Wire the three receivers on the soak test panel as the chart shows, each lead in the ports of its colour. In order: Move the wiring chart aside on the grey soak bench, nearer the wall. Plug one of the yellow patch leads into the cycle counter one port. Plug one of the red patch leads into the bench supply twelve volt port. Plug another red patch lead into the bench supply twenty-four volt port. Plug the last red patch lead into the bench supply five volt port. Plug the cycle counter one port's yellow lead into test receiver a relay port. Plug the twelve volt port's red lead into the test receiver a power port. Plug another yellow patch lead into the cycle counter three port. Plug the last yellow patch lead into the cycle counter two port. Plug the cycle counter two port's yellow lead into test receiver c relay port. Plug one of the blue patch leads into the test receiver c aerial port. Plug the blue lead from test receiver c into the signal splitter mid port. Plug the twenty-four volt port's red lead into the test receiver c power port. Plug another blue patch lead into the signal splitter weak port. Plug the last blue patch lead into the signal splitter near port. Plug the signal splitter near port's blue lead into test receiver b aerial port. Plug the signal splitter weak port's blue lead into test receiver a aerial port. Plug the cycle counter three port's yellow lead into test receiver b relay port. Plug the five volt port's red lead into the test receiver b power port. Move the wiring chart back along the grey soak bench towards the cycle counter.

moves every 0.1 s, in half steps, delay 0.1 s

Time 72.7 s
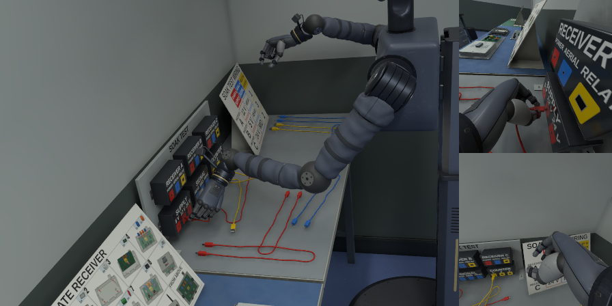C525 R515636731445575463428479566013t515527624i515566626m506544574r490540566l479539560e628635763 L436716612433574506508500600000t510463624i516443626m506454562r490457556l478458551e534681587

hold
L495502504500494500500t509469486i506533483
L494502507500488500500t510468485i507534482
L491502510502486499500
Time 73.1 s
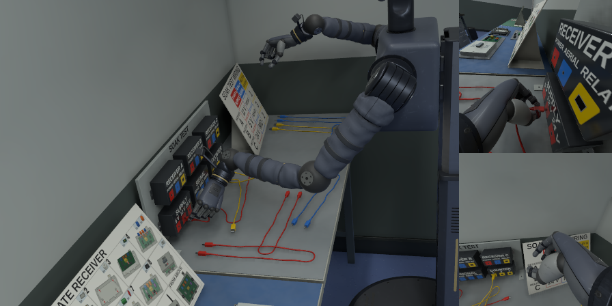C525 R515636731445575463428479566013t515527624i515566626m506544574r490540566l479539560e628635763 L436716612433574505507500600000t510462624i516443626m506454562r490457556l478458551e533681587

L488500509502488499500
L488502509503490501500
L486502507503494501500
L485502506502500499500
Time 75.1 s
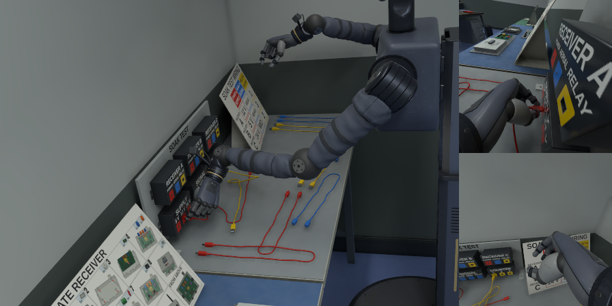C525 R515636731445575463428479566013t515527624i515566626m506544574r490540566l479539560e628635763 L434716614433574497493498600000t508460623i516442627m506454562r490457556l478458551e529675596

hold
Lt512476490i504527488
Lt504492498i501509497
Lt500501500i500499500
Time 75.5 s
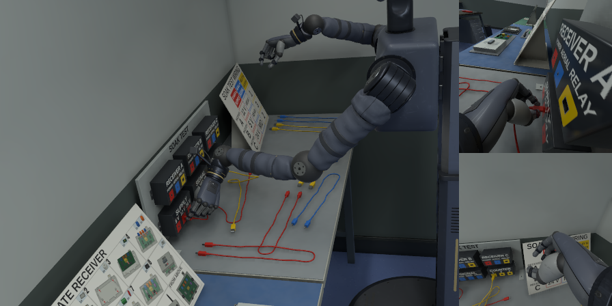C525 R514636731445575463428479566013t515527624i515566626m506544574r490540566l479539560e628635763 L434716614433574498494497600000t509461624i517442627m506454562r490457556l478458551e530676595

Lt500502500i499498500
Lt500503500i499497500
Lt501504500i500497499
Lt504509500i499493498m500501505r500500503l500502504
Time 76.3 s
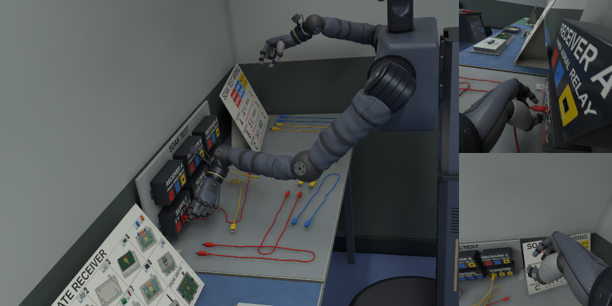C525 R514636731445575463428479566013t515527624i515566626m506544574r490540566l479539560e628635763 L434716614433574498494497600011t513471624i515434625m506457569r490459560l478460555e530676595

L500500500i500501500m500499504r500500502l500500502
Lr500500502
Lm500500502
Li500501500r500501501l501500501
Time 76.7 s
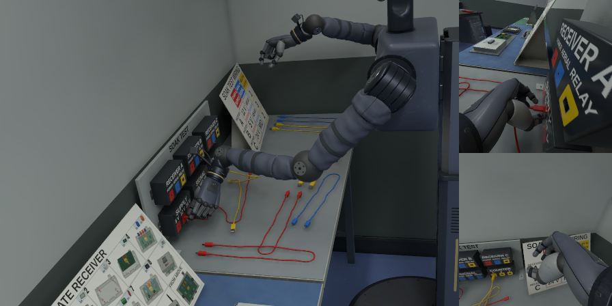C525 R514636731445575463428479566013t515527624i515566626m506544574r490540566l479539560e628635763 L434716614433574498494497600011t514471624i515434625m506456573r490459565l478461559e530676595

L500496500t501501501i499500500r500501501
L508482497500504500500r500501501l500500501
L516466492500510500500t501502501e510520464
L522458490500520500500e517528443
L526454488500530500500
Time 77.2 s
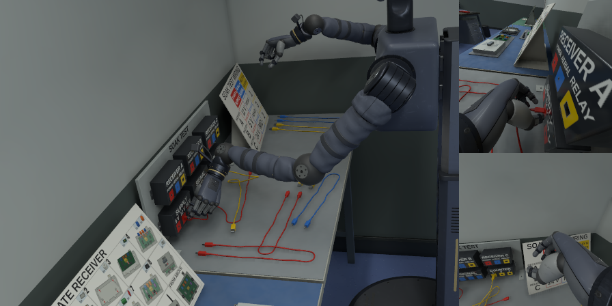C525 R514636731445575463427479566013t515527624i515566626m506544574r490540566l479539560e628635763 L436712613433574500497497600012t515472625i515434625m507456574r490460566l479461560e531678591

L533460492500536500500t500500499
L540468500498538501500
L545480507498538501500
L547488512500538500500
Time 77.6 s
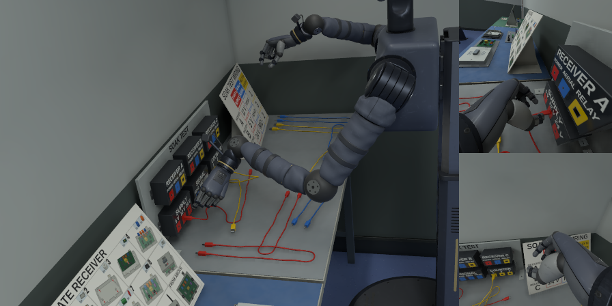C525 R514636731445575463427479566013t515527624i515566626m506544574r490540566l479539560e628635763 L443704613435574516522498598012t515472624i515434625m507456574r490460566l478461560e538685577

L550496514500536500500
L550502514501536502500
L548506514501538502500e528506438
L547506517500538500500
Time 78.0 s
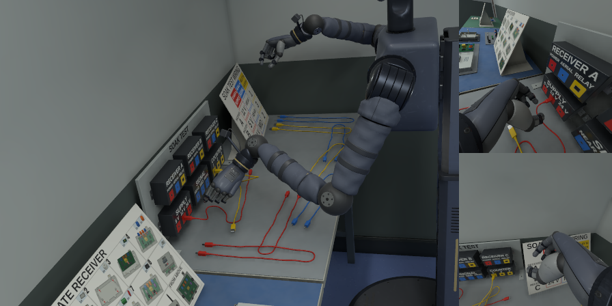C525 R514636731445575463427479566013t515527624i515566626m506544574r490540566l479539560e628635763 L454702616442574533547498588012t515473624i515434625m507456574r490460566l478461560e545689565

L547508517500536500500
L547508517500536500500
L547508517500538500500
L547508517500538500500
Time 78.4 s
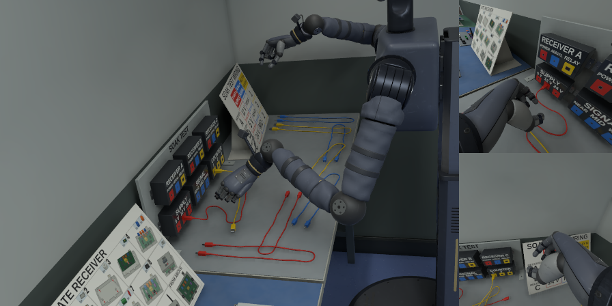C525 R514636731445575463427479566013t515527624i515566626m506544574r490540566l479539560e628635763 L464704620453574547569499572012t515473624i515434625m507456574r490460566l478461560e551689553

L547508517500538500500e514482446
L547508519500538500500e508478446
L547508519500536500500
L547508517500536500500
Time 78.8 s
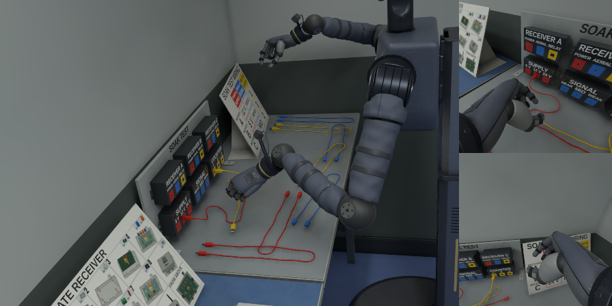C525 R514636731445575463428479566013t515527624i515566626m506544574r490540566l479539560e628635763 L475706625467574558587499550012t515473624i515434625m507456574r490460566l478461560e554686542

L545508518501538502500
L545508518500538500500
L546508519500536500500
L546506519500536500500
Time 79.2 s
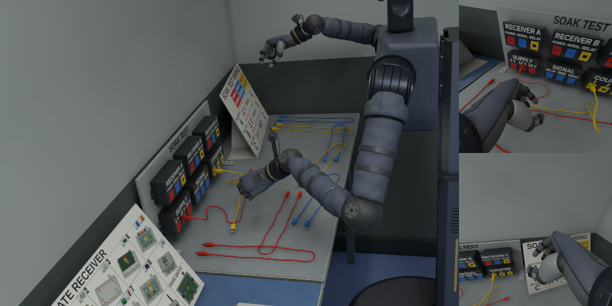C525 R515636731445575463428479566013t515527624i515566626m506544574r490540566l479539560e628635763 L486708629484575565597499524012t515473624i515434625m507456574r490460566l478461560e555682533

L546508521500538500500e484466468
L544508520500538500500
L544510520502538499500
L546510519502538499500
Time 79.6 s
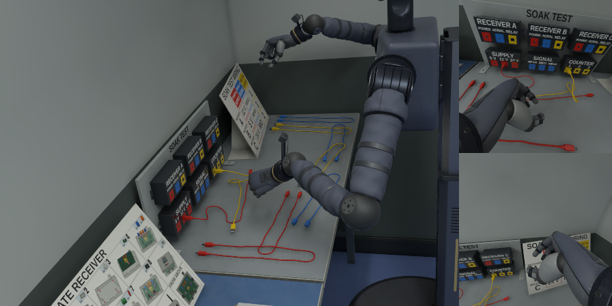C525 R514636731445575463428479566013t515527624i515566626m506544574r490540566l479539560e628635763 L496709634502575566600500497012t515473624i515434625m507456574r490460566l478461560e553675527

L544512520500538500500
L544516520500536500500
L539524520500526500500
L534534517500514500500
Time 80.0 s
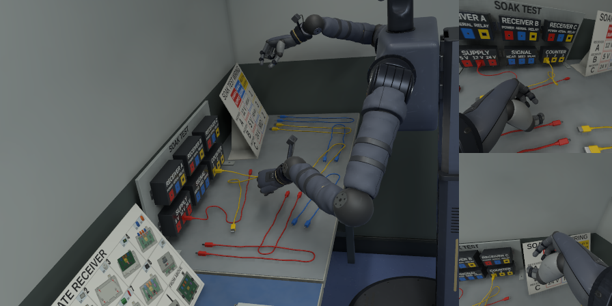C525 R514636731445575463428479566013t515527624i515566626m506544574r490540566l479539560e628635763 L507712638520574564595500470012t515473624i515434625m507456574r490460566l478461560e548670524

L523536515
L510536509500502500500
L501522504
L500508500
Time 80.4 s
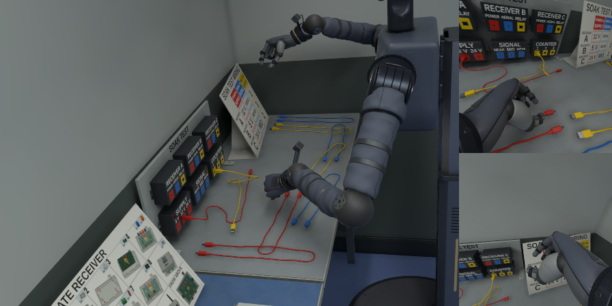C525 R515636731445575463428479566013t515527624i515566626m506544574r490540566l479539560e628635763 L512719641524574562593500464012t515473624i515434625m507456574r490460566l478461560e549673527

hold
hold
L506502515
L510506528500502500500
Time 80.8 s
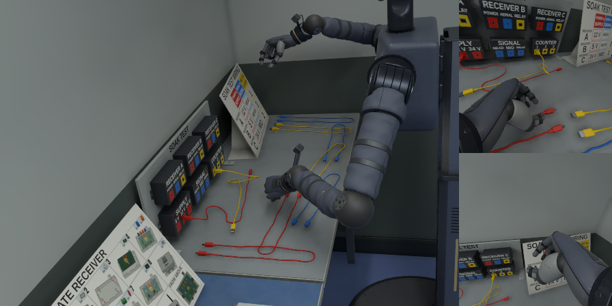C525 R514636731445575463428479566013t515527624i515566626m506544574r490540566l479539560e628635763 L512721641524575562593500464012t515473624i515434625m507456574r490460566l478461560e549673527

L513520536
L513534536
L511538524
L505530509
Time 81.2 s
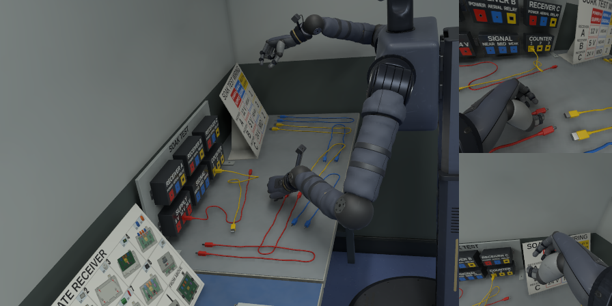C525 R514636731445575463428479566013t515527624i515566626m506544574r490540566l479539560e628635763 L515726649525574562593500463012t515473624i515434625m507456574r490460566l478461560e550679533

L500520500
L500512500
L500506500
L502504499500500500500i501501500
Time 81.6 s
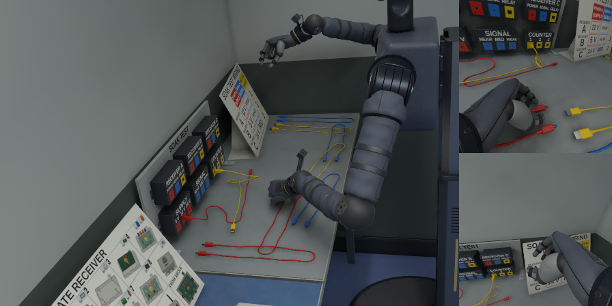C525 R514636731445575463428479566013t515527624i515566626m506544574r490540566l479539560e628635763 L515729649525574562593500463012t516473624i515434625m507456574r490460566l478461560e552681535

Lt500494499i501507499m500500499r500500499l501500499
L500504500t501485497i503515496m500500497r500500497l501500497
Lt501477493i503521492
Lt501480493i503517493m500500497r500500497l501500497
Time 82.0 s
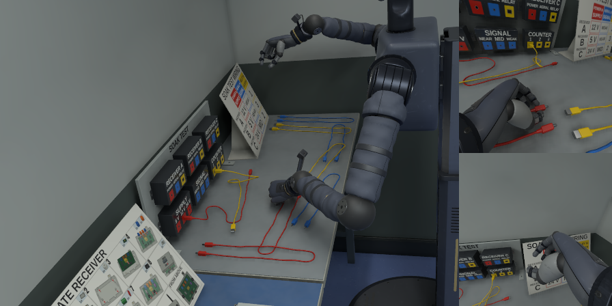C525 R515636731445575463428479566013t515527624i515566626m506544574r490540566l479539560e628635763 L515730649525574562593500463001t517466623i517443623m507456572r490460564l479461558e552681535

Lt499489497i501510497m500500497r500500497l501500497
Lt499492498i501508498m500500497
Lt499496499i500505499m500500497r500500497l500500498
Lt499493498i501508497m500500497r500499497l500500498
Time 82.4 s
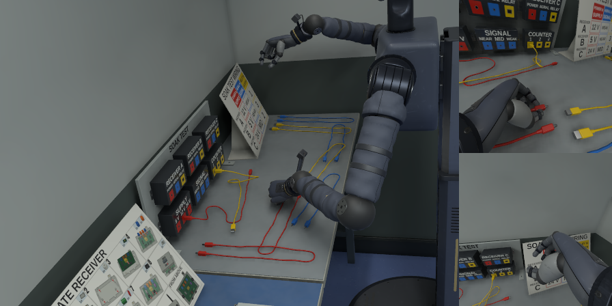C525 R515636731445575463428479566013t515527624i515566626m506544574r490540566l479539560e628635763 L515729649525574562593500463000t517465623i516442624m507456568r490460561l480461555e552681535

Lt500491497i502510496m500500497l500500498
L500498500t500487495i502514494m500500497r500499498l500499498
L500484496t500489496i502511496m500500497e488490492
L498464494500498500500t499495498i501505498m500499498r499499498
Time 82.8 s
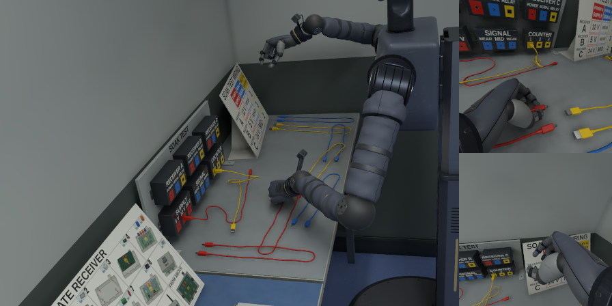C525 R514636731445575463428479566013t515527624i515566626m506544574r490540566l479539560e628635763 L515729649525574562593500463000t516465623i516443624m507456565r491459558l479460552e552681535

L497442491500488500500m500499498l500499499
L498430488500478500500r499499499
L500428487500470500500t500492498i501508498r500498499l500499499
L498432488500464500500t501489497i502510497
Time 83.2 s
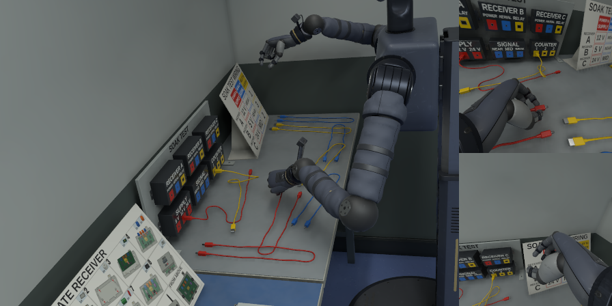C525 R514636731445575463427479566013t515527624i515566626m506544574r490540566l479539560e628635763 L514717647518575564596500473002t516465623i516442624m507455562r490458556l478459551e553680532

L490438484500462500500t501487496i502513495
L480442482500462500500t501485495i502515494
L469452479500462500500t502483494i503517493e514520527
L458462477500462500500t503481493i504519492e507518530
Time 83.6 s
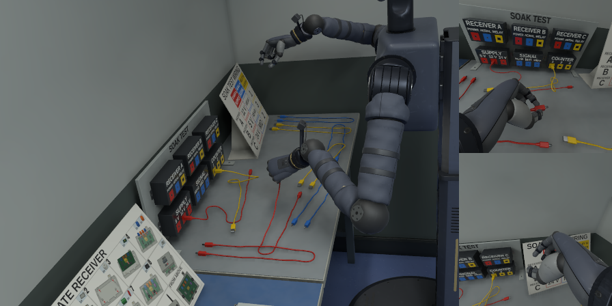C525 R514636731445575463428479566013t515527624i515566626m506544574r490540566l479539560e628635763 L510704643500574567600500501000t515464623i516443624m507455562r490457555l478458551e560685535

L449478476500462500500e504518533
L446490475500462500500t503480492i499520491e503520537
L444500476500462500500t505483494i494516493e504520539
L442504476500462500500t508486496i494514494e503518542
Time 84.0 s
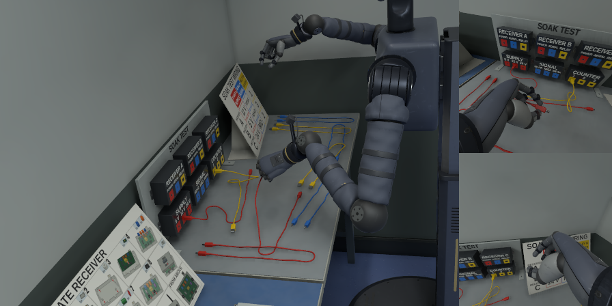C525 R514636731445575463428479566013t515527624i515566626m506544574r490540566l479539560e628635763 L499700638481574564596500528000t512463623i523444624m507455562r490457555l478459551e561689542

L443508478500462500500t509484494i498517492e499516543
L442508476500462500500t508486495i499515494e496514546
L442508476498462501500t505487496i502511496e492514548
L443508478498462501500t501492498i501506498e488510549
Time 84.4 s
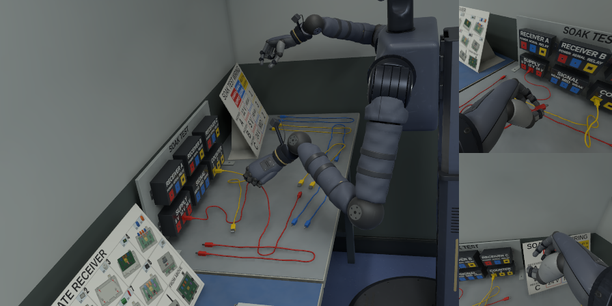C525 R514636731445575463428479566013t515527624i515566626m506544574r490540566l479539560e628635763 L487701633466574558586499551000t519465624i516443624m507455562r490457555l478459551e561693551

L443510478500462500500t499492498i501507498e484508550
L441508479500462500500t499490496i501510496e483506551
L441508479500462500500t499492497i501508497e479502553
L441508479500462500500t500490497i502511496e475498554
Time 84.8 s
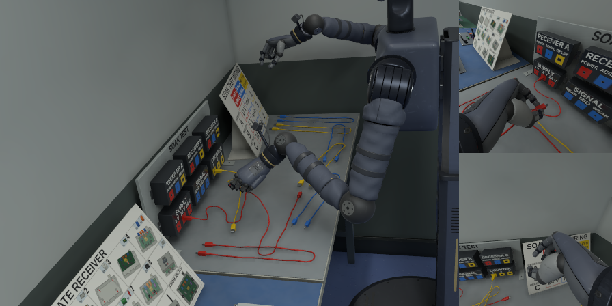C525 R514636731445575463428479566013t515527624i515566626m506544574r490540566l479539560e628635763 L473703627450574544566499575001t519465624i516443625m507455562r490457555l478458551e558694561

L443510478498462501500t499492498i501508498e467492548
L442512481498462501500t499489497i501510497e451482540
L441516485500462500500t499492497i501508497e449478542
L442522487500464500500e459480551
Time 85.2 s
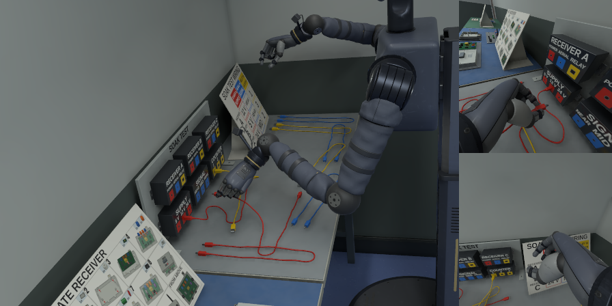C525 R515636731445575463428479566013t515527624i515566626m506544574r490540566l479539560e628635763 L460705623440574528542500591001t518465624i516442625m507455562r490457555l478459551e551693571

L447530494500472500500t500490497i502511496e469482548
L451536501500484500500t500487496i502513495
L461536504500492500500t500485495i503515494
L472532506500498500500t500483494i503517493
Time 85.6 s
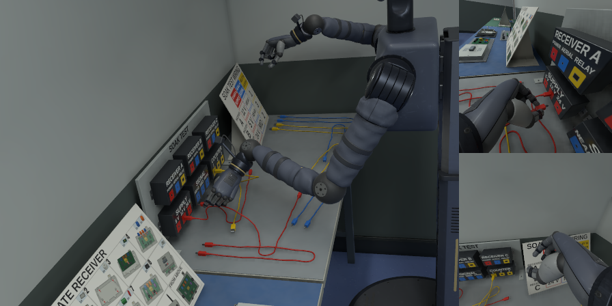C525 R514636731445575463428479566013t515527624i515566626m506544574r490540566l479539560e628635763 L449711621436574518527500596001t518465624i516443625m507455562r490457555l478459551e543688581

L481522507t501481492i504519491
L489516504t501480492i504521491
L494506502t500487495i500514494
Lt502494498i496508497
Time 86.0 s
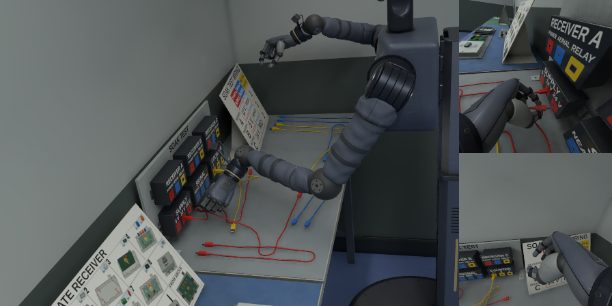C525 R514636731445575463428479566013t515527624i515566626m506544574r490540566l479539560e628635763 L444717622436575517526500597000t515464623i517443625m507455562r490457555l478459551e541687584

Lt503493498
Li501508497
hold
Lt501490497
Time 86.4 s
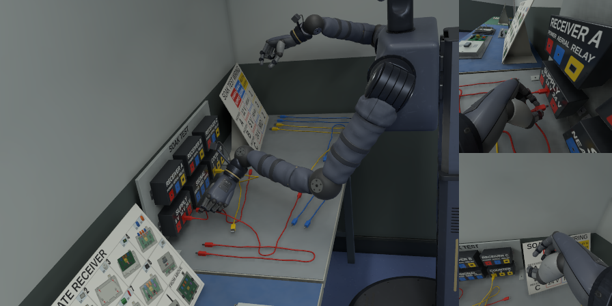C525 R514636731445575463428479566013t515527624i515566626m506544574r490540566l479539560e628635763 L444717622435574517526500597002t517466624i516443624m507455562r490457555l478458551e541687585

L498500501
L492502503
L485502506
L485502506
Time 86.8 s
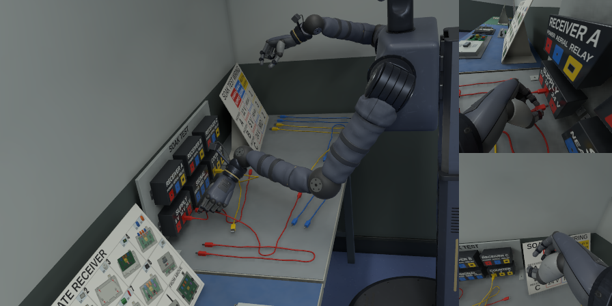C525 R514636731445575463428479566013t515527624i515566626m506544574r490540566l479539560e628635763 L443717623435574517526500597001t517465624i516443624m507455562r490457555l478459551e540686585

L489500504
L492500503
L494500500
L494500500
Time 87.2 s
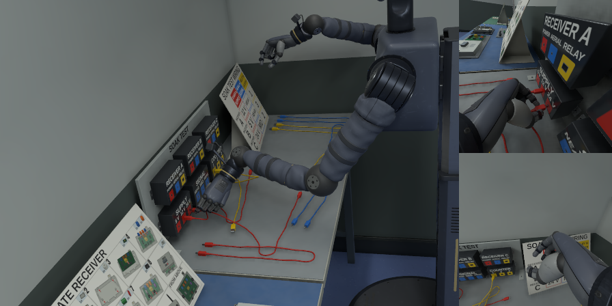C525 R514636731445575463428479566013t515527624i515566626m506544574r490540566l479539560e628635763 L441717624435574517526500597001t517465624i516443624m507455562r490457555l478458551e539685587

L494498500
L494500502t502489497i502511496
L496500501t502486496i502514495
Lt503484495i503516494
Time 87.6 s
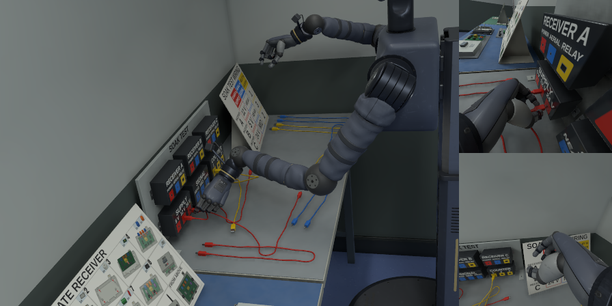C525 R515636731445575463428479566013t515527624i515566626m506544574r490540566l479539560e628635763 L440717624436575517526500597001t516465624i516443624m507455562r490457555l478459551e538684587

Lt503482494i503518493
Lt504477490i505524489
L496500500500504500500t504473488i505527487
L493498498500506500500t505472487i506528486
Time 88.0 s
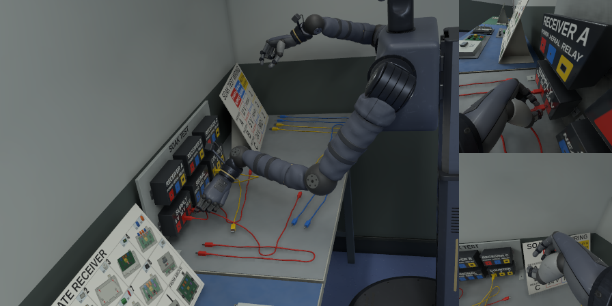C525 R515636731445575463428479566013t515527624i515566626m506544574r490540566l479539560e628635763 L440717624436574517526500597000t516464624i516443625m507455562r490457555l478458551e538684587

L492498501502502499500
L489500504504498499500t505473488
L487502505503494501500
L487500505503494501500
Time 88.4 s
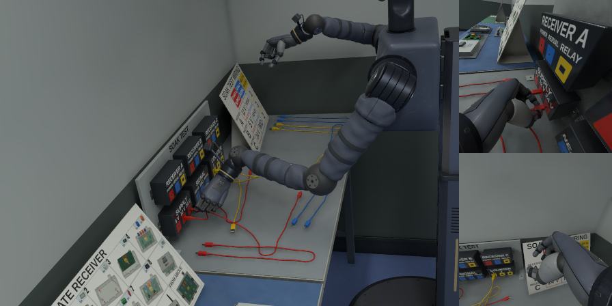C525 R515636731445575463428479566013t515527624i515566626m506544574r490540566l479539560e628635763 L440717624436575519527498596000t515463623i516443625m507455562r490457555l478458551e538684587

L485500506502500499500
L485498506502504499500
L486500507501498502500
L486500509501488502500
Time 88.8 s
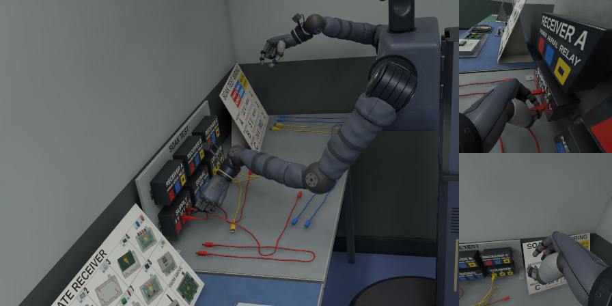C525 R515636731445575463428479566013t515527624i515566626m506544574r490540566l479539560e628635763 L439717624436575519525498597000t513463623i516443625m507455562r490457555l478459551e537683588

L487502511500488500500
L487506511t510474488
L487506505501506502500
L489504500503516501500
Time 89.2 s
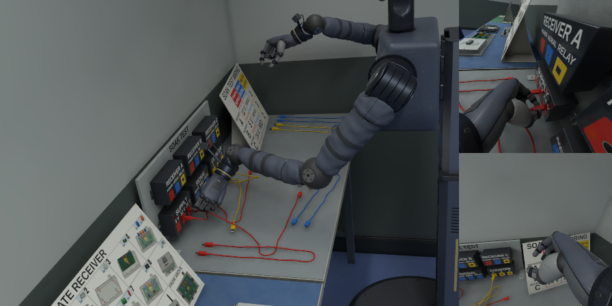C525 R515636731445575463428479566013t515527624i515566626m506544574r490540566l479539560e628635763 L438717625435575514519498598000t513463623i516442625m507455562r490457555l478458551e536682592

L488502502502510499500
L489502504500498500500
hold
L489502506
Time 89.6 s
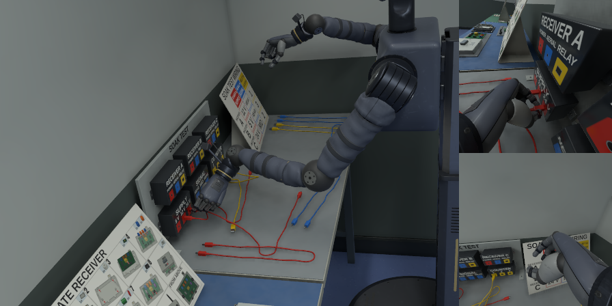C525 R515636731445575463428479566013t515527624i515566626m506544574r490540566l479539560e628635763 L438717624436575517523498597000t514463623i516443625m507455562r490457555l478458551e536683590

hold
hold
L498502501
L506500498
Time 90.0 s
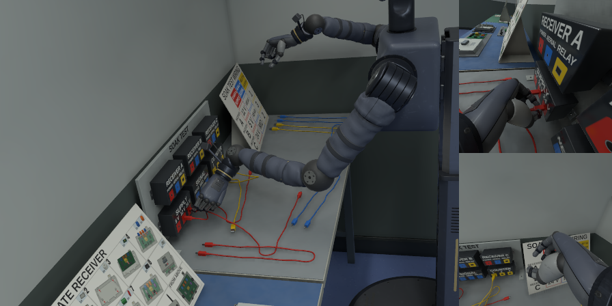C525 R515636731445575463428479566013t515527624i515566626m506544574r490540566l479539560e628635763 L438717624436575517523498597000t515463623i516443625m507455562r490457555l478459551e536682590

hold
L500500500t505479492i504522490
L500500500t501493498i501508498
Lt500501500i500499500
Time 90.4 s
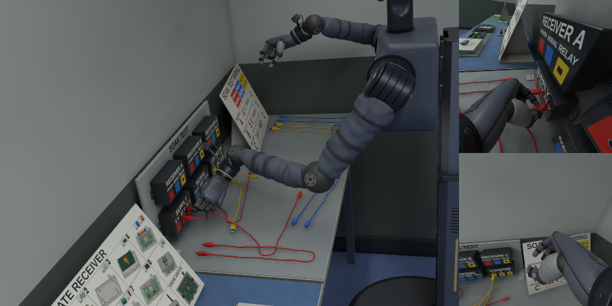C525 R514636731445575463428479566013t515527624i515566626m506544574r490540566l479539560e628635763 L438717624435574517523498597000t516464624i516443625m507455562r490457555l478459551e537683589

Lt500502500i499498500
Lt500503500i499497500
Lt500504500i499496500
Lt500505500i499495500m500501505r500502504l500501503
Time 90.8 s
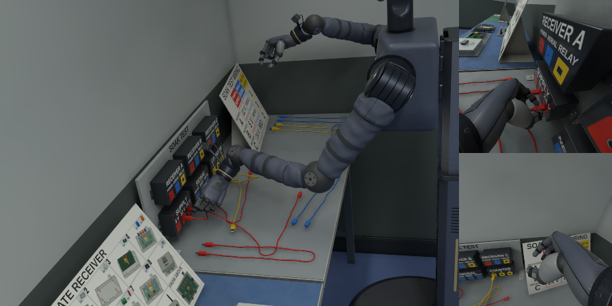C525 R514636731445575463428479566013t515527624i515566626m506544574r490540566l479539560e628635763 L438717624435574517523498597005t515467624i516440625m507455562r490457555l478458551e537683589

Li500497500m500501504r500501503
Lm499501507r500502507l501502506
Lr500501504l501501503
Lm500500503
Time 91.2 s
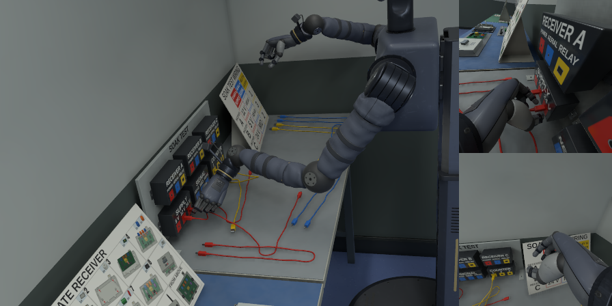C525 R514636731445575463428479566013t515527624i515566626m506544574r490540566l479539560e628635763 L438717624435574517523498597010t515471624i515436625m507456567r490459560l478460554e537683589

Lm500500502r500500502l500500502
Lm500500502
L502496499t500501501i500499500m500500502r500500502
L509480497m500500502r500500502l500500502e500502487
L520460491m500500502r500500502
L533444479m500500502
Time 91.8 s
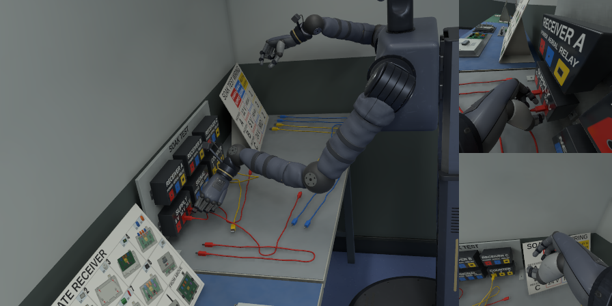C525 R514636731445575463428479566013t515527624i515566626m506544574r490540566l479539560e628635763 L439715624435574517523498597011t515472625i516435625m506457572r490459564l478461558e537684588

L542442463
L546464440498500501500
L544492422
L541514415498502501500e542522416
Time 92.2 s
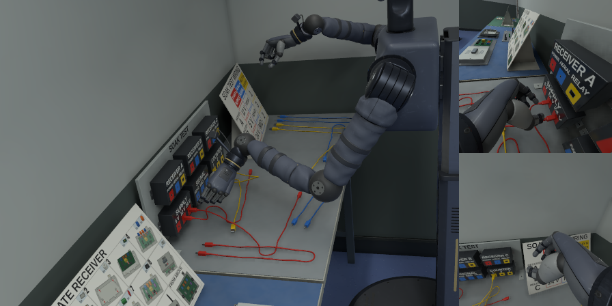C525 R515636731445575463427479566013t515527624i515566626m506544574r490540566l479539560e628635763 L448705617435574517523498597012t515472625i516434625m506457574r490459566l478461559e542688580

L538524413e544516416
L537530414498500501500e548514421
L534534419498500501500e548510427
L524542438
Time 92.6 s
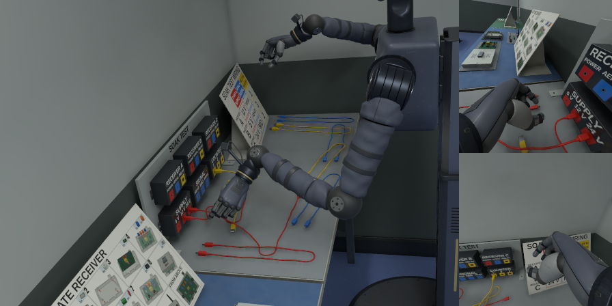C525 R514636731445575463427479566013t515527624i515566626m506544574r490540566l479539560e628635763 L455708600435574517524499597012t515472625i516434625m506457574r490459566l478461559e551692562

L512546457
L502544478
L498534494
L498520501
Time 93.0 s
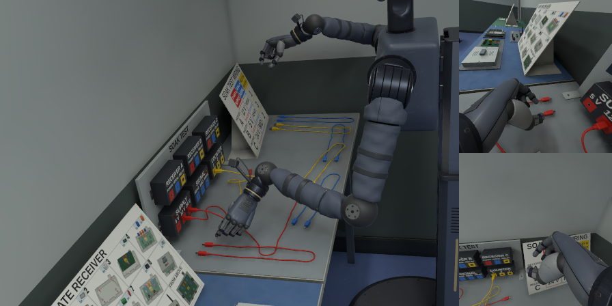C525 R515636731445575463428479566013t515527624i515566626m506544574r490540566l479539560e628635763 L459718588435574517525500597012t515472625i516434625m506457574r490459566l478461559e558693554

hold
hold
hold
L486502503
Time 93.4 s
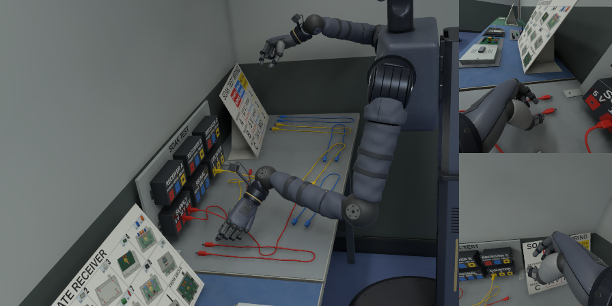C525 R514636731445575463428479566013t515527624i515566626m506544574r490540566l479539560e628635763 L459721588435574516524500597012t515472625i516434625m506457574r490459566l478461559e558693555

L470508507500502500500
L460520508500504500500
L462532508500504500500e475492513
L477536506e484494510
